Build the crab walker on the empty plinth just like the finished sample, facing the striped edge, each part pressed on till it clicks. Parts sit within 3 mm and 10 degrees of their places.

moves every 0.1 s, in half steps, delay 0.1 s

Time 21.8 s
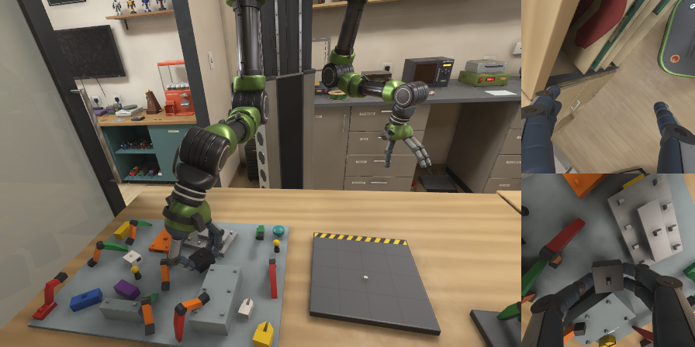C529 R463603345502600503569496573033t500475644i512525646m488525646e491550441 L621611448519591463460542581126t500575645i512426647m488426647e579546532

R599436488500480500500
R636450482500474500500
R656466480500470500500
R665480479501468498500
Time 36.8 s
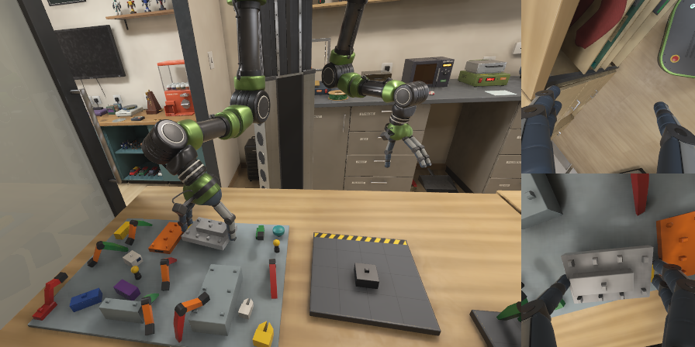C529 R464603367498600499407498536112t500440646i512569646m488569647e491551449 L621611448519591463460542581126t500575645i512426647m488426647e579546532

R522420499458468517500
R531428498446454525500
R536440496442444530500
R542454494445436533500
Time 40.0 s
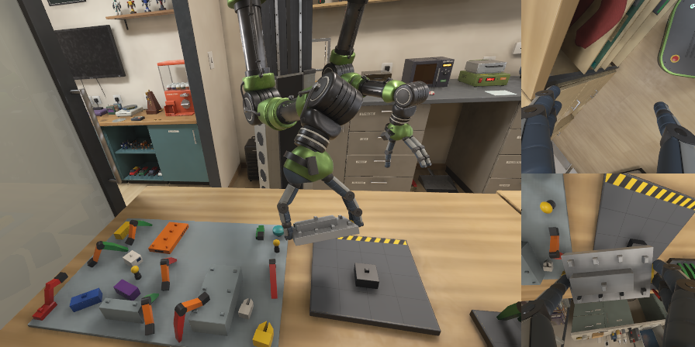C529 R525582340514592462598492516112t500440646i512569646m488569647e500550442 L621611448519591463460542581126t500575645i512426647m488426647e579546532

R547502477540422534500
R547504477539420530500
R549506477535418524500
R551508478529414519500
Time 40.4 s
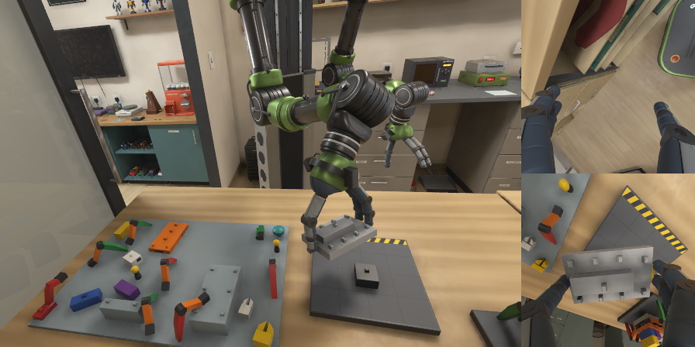C529 R533584337507599488584501555112t500440646i512569646m488569647e506547431 L621611448519591463460542581126t500575645i512426647m488426647e579546532

R551514478521412513500
R552524479511410509500
R550534480505412504500
R542550483502426501500
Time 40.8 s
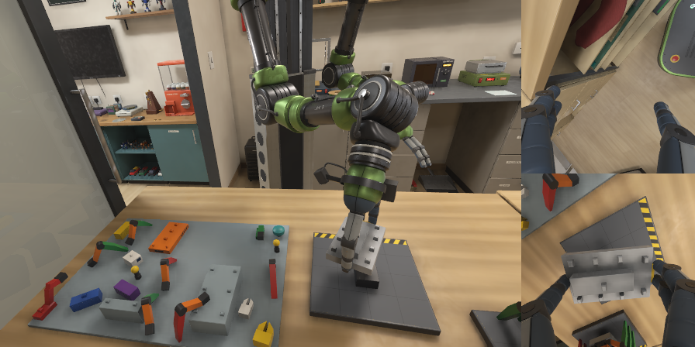C529 R541587333501600502549498587112t500440646i512569646m488569647e510545424 L621611448519591463460542581126t500575645i512426647m488426647e579546532

R529562488500446500500
R518560494
R507548499498486499500
R502532501
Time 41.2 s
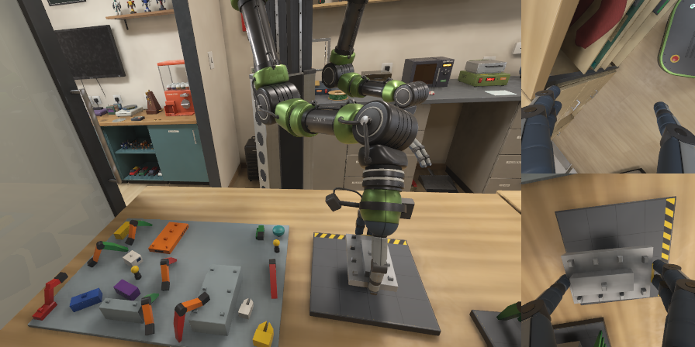C529 R546596331499600503522497597112t500440646i512569646m488569647e511544424 L621611448519591463460542581126t500575645i512426647m488426647e579546532

R499518502t500543497m500465503
R498508504
hold
hold
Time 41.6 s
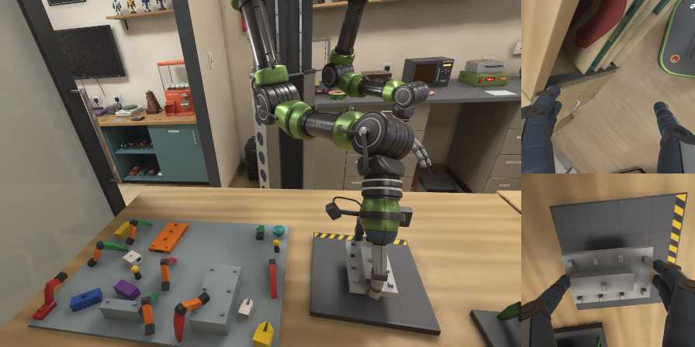C529 R546599331500600502521498598112t500440646i512569646m488569647e510545424 L621611448519591462460542581126t500575645i512426647m488426647e579546532

R499498502
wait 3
R499500502
R499502502502500501500
R499504502
R499504502
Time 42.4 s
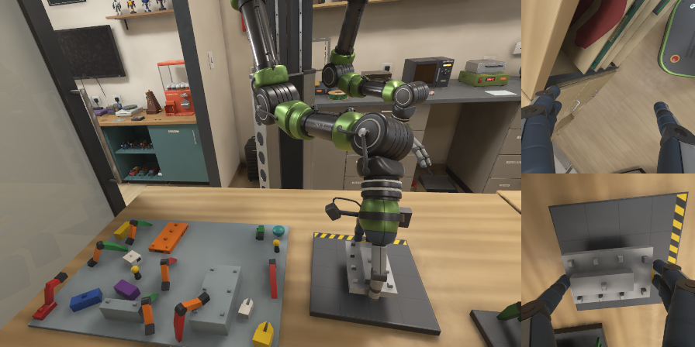C529 R546600331500600502521498598112t500440646i512569646m488569647e510545424 L621611448519591462460542581126t500575645i512426647m488426647e579546532

R499504502
R499506502
R499506502
R499508502
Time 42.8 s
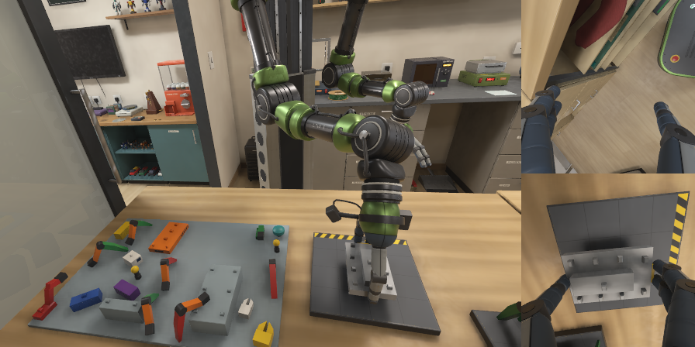C529 R546601331499600503521497598112t500440646i512569646m488569647e510545424 L621611448519591463460542581126t500575645i512426647m488426647e579546532

hold
hold
hold
R499508502
R499518502
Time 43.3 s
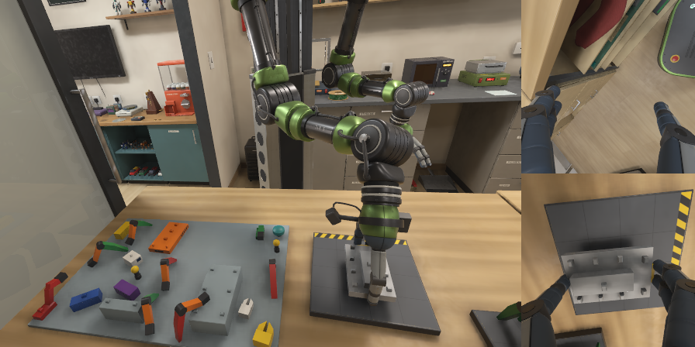C529 R546602331499600503521497598112t500440646i512569646m488569647e510545424 L621611448519591462460542581126t500575645i512426647m488426647e579546532

R499524502
R499528502
R498530504
R498526504
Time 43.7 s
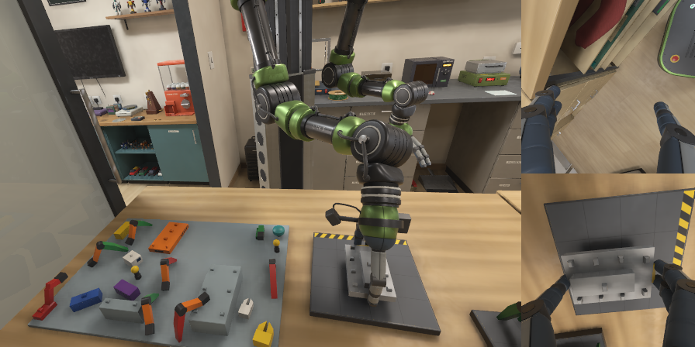C529 R546602331500600502521498598112t500441645i512570645m488570646e511544423 L621611449519591462460542581126t500575645i512426647m488426647e579546532

R498514504
R498500504
R498494504
R499492502
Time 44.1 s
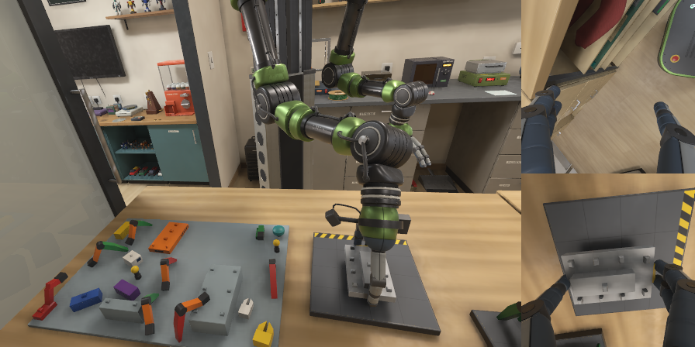C529 R546603331500600503521497598112t500441645i512570645m488570646e511544423 L621611449519591462460542581126t500575645i512426647m488426647e579546532

R501492503
hold
R501492503
hold
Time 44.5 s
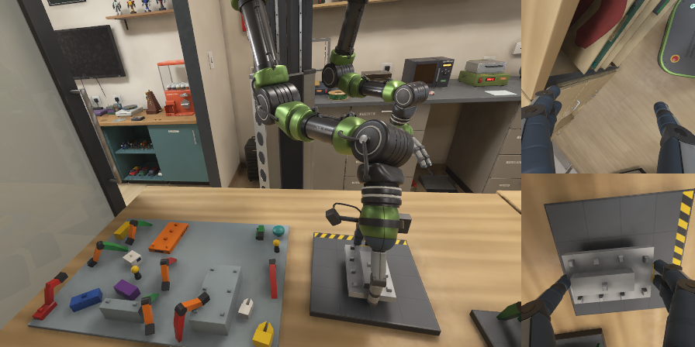C529 R546602331499600503521498598112t500440645i512570645m488570646e510545424 L621611448519591463460542581126t500575645i512426647m488426647e579546532

hold
R499496502t500522501i500480504m500482504
R499498502t500499500i500500501m500500501
Rt500499500i500501500m500502500
Rt500498500i500502500m500502500 L499500502
Rt500497500i500503500m500503500
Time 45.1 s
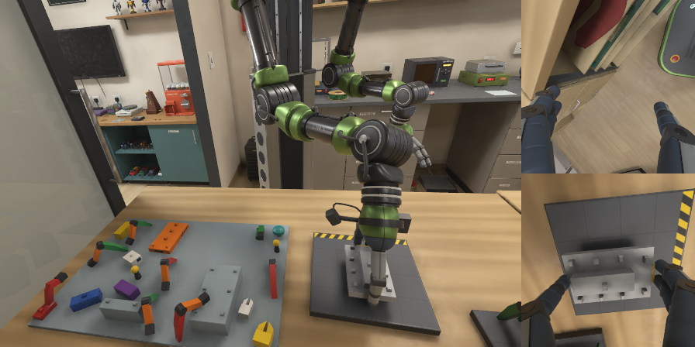C529 R546602331499600503521497598116t500438645i512572645m488572646e510545424 L621611448519591462460542581126t500575645i512426647m488426647e579546532

R499498502t500490500i500505500m500503500
R499492502t500490500i500502501
R499486502t500493500i500498501m500499500
R499476502t500498500i500495501m500496500
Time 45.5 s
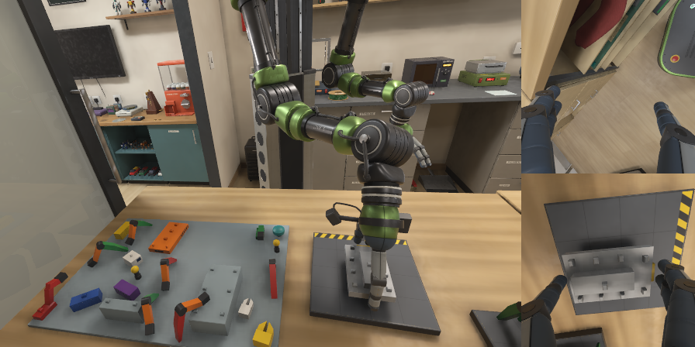C529 R546602331499600503521497598126t500430645i512576645m488575646e510544424 L621611448519591463459542581126t500575645i512426647m488426647e579546532

R497462501t500506501i500494501m500494501
R488426502501502503500t500513500i500488500m500488500
R475392502502508505500t500512500i500488500m500487500
R444380504504520510500t500511500i500489500m500488500
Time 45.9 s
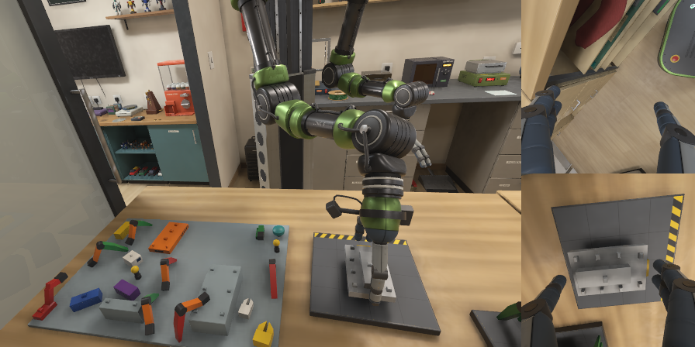C529 R546596331499600503521497598118t500433646i512568647m488568647e510544423 L621611448519591462460542581126t500575645i512426647m488426647e579546532

R413390506507532514500t500512500i500488500m500488500
R383416509509544519500t500512500i500488500m500488500
R365440510513550521500t500511500i500488500m500488500
R355462510516554524500t500511500i500488500m500488500
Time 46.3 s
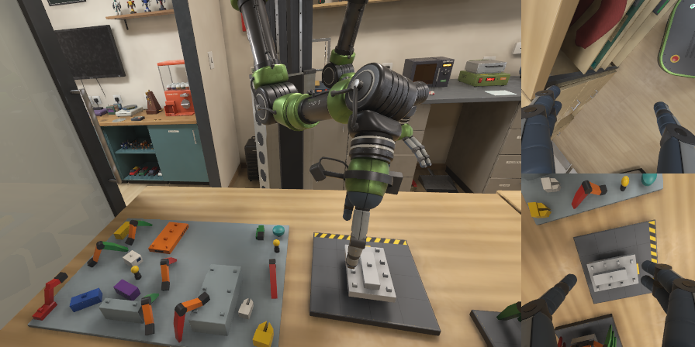C529 R535579332494600506534496594087t500448646i512553647m488552647e510544421 L621611448519591462460542581126t500575645i512426647m488426647e579546532

R351478508518556523500t500512500i500488500m500488500
R348488509518556523500t500512500i500488500m500488500
R348494509521556522500t500512500i500488500m500488500
R348496509522556520500t500512500i500488500m500488500
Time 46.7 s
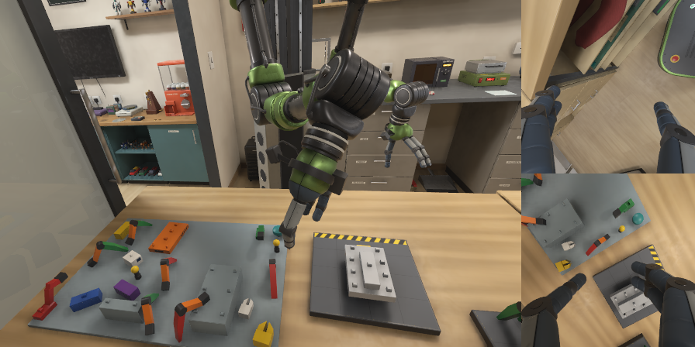C529 R512575333486597518561494579060t500462646i512539647m488538647e506542417 L621611448519591462460542581126t500575645i512426647m488426647e579546532

R346498508523556518500t500512500i500488500m500488500
R346498508523556517500t500511500i500488500m500488500
R346500510524556515500t500506500i500495500m500495500
R346500510525556513500t500504500i500495500m500495500
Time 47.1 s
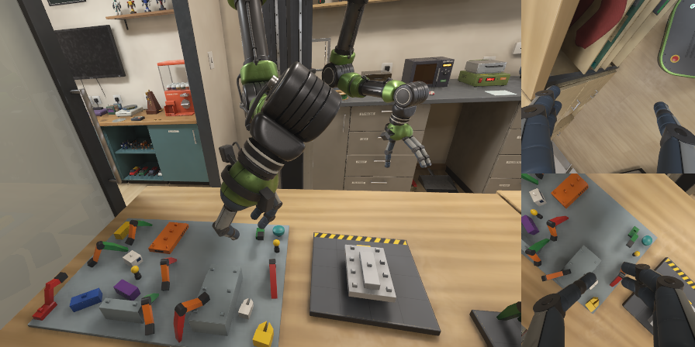C529 R488574335485593534582493557032t500476646i512525647m488524647e500539409 L621611448519591462460542581126t500575645i512426647m488426647e579546532

R346500510526556511500t500504499i500497499m500498499
R346500510527556507500t500510497i500492498m500492498
R350500510528554505500t500503499i500498499m500498499
R367498511524548504500t500507498i500494499m500494499
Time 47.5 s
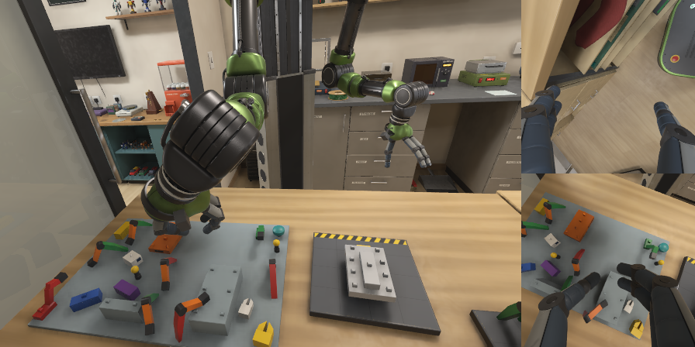C529 R464575336493586551596492528020t500482645i512520646m488519646e491533399 L621611448519591462460542581126t500575645i512426647m488426647e579546532

R391498510518538503500t500495501i500501501m500502501
R430496507512524503500
Rt500494502
R488496503502504501500m500501501
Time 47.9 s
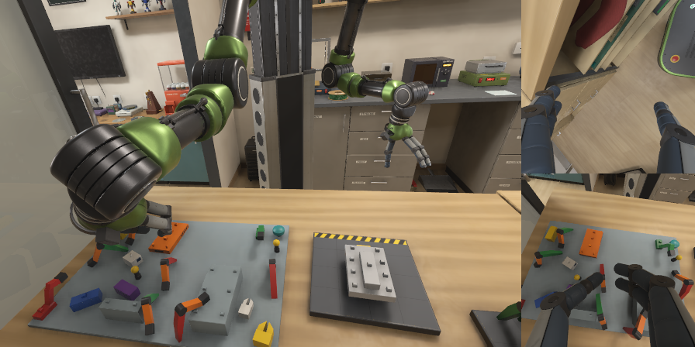C529 R446575337505579561600491504018t500483644i512517646m488517646e479522389 L621611448519591463460542581126t500575645i512426647m488426647e579546532

hold
hold
hold
hold
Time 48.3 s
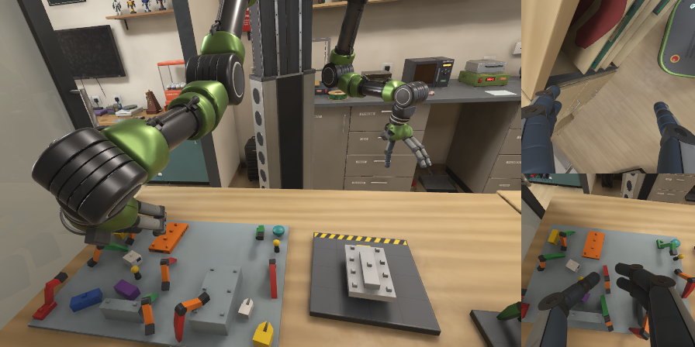C529 R444575338506579562600491502022t500480646i512518646m488519647e478521387 L621611448519591463460542581126t500575645i512426647m488426647e579546532

R500508504e500510500 L499508502e500510500
R500524504e500526500 L501526503e500526500
R503544503e500542500 L501546503e501542498
R501560503e499550497 L501562503e501554498
R501564503e499554497 L501566503e501558498
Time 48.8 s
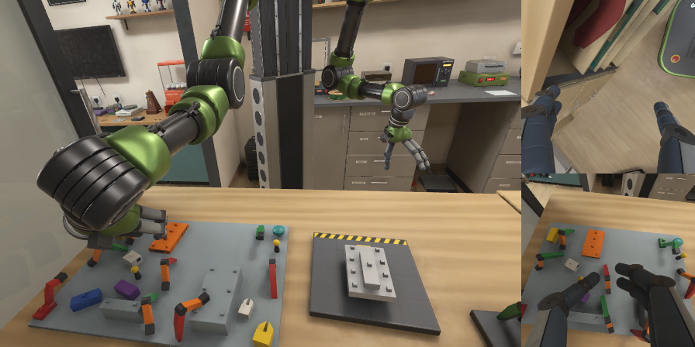C529 R444578338506579562600491502022t500480646i512518646m488519647e478524388 L621615448519591463460542581126t500575645i512426647m488426647e579549532

R501560503e499556497 L501562503e501558498
R501556503e501556498 L501558503e500558500
R501546503e500558500 L501548503e500558500
R501530503e500546500 L501532503e500546500
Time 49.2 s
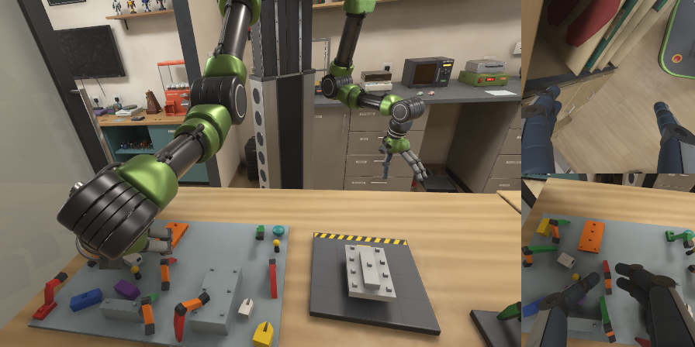C529 R444588338506579562600491502022t500480646i512518646m488519647e478533387 L621625448519591463460542581126t500575645i512426647m488426647e579558532

hold
hold
hold
hold
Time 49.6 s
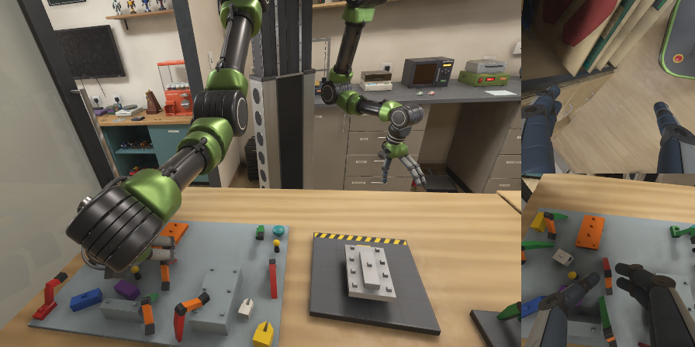C529 R444592338505579562600491502022t500480646i512518646m488519647e478539388 L621629448519591462460542581126t500575645i512426647m488426647e579564532

R502508505
R503516508497502501500
R503516508
R502512505
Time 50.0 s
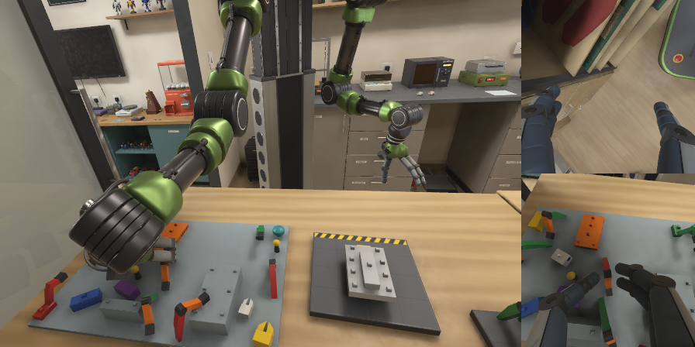C529 R444594338506579561600492502022t500480646i512518646m488519647e478539388 L621629448519591463460542581126t500575645i512426647m488426647e579564532

hold
R500502504
hold
hold
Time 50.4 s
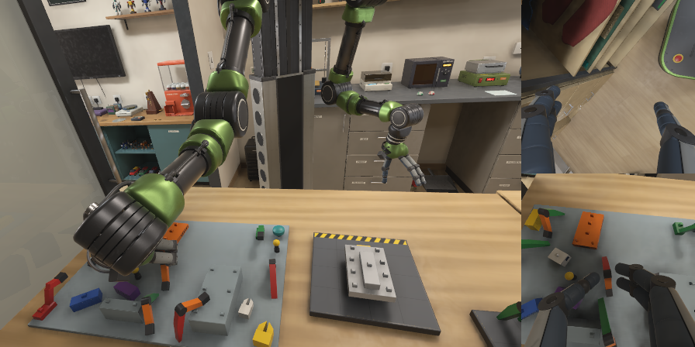C529 R444595338506579561600492501022t500480646i512518646m488519647e478539388 L621629448519591463460542581126t500575645i512426647m488426647e579564532

R501498503
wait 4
R503496503
hold
hold
hold
R501514503
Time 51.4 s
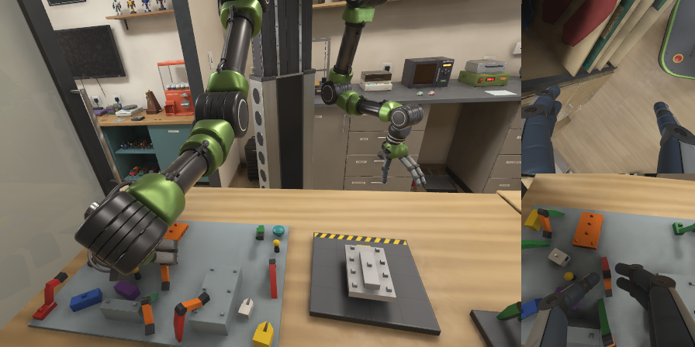C529 R444595338506579561600492501022t500480646i512518646m488519647e479540389 L621629448519591463460542581126t500575645i512426647m488426647e579564532

R501528503503498499500
R501540503
R501542503t500505500i500496500m500495500
R500536504t500506500m500494500
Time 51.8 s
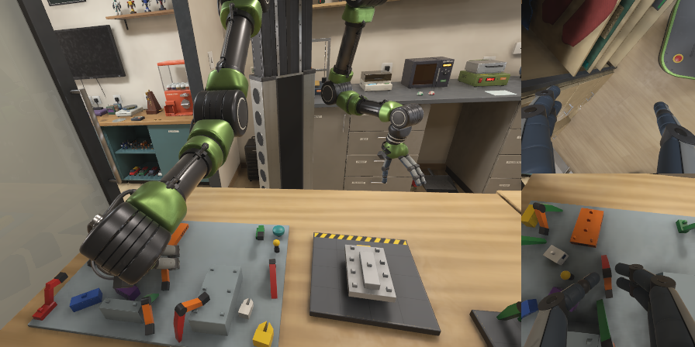C529 R444599338506578562600491502021t500480646i512518646m488518647e478538387 L621629448519591463460542581126t500575645i512426647m488426647e579564532

R501528503t500506500i500495500
R501516503t500506500i500495500m500494500
R501510503t500506500i500495500m500494500
Rt500501499i500499500m500499499
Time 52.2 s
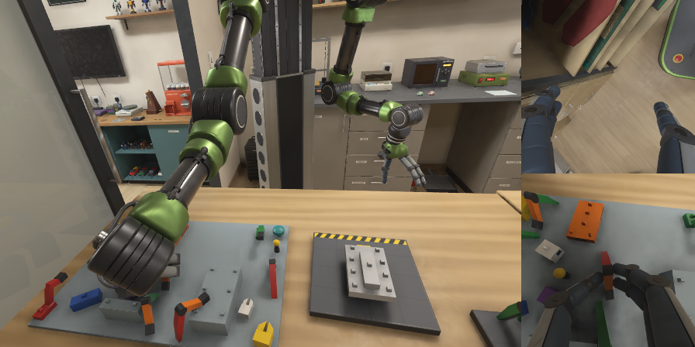C529 R444604338506578562600491502010t500486646i512513647m488513647e478537386 L621629448519591463460542581126t500575645i512426647m488426647e579564532

Rt500514493i500490496m500489495
Rt500526484i500480490m500479489
Rt500534478i500473486m500472485
Rt500532479i500473486
